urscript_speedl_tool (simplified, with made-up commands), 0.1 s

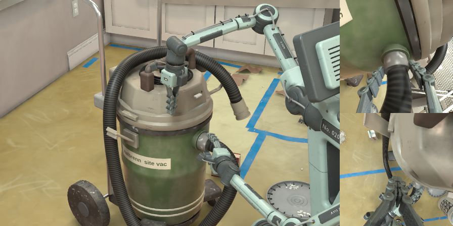R 4 861 1629, -7 99 8, 67 -1 74, 0. L 145 1041 1678, -22 11 97, 13 -98 15, 64. Camera 1529, 0 47 88, 100 0 0

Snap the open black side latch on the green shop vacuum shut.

right: speedl(in_tool([0.082, -0.182, 0.100, -0.01, 0.14, -0.01]), a=5)
right: rq_move(254)
left: speedl(in_tool([0.000, 0.000, 0.000, 0.00, 0.00, 0.00]), a=5)
left: rq_move(135)
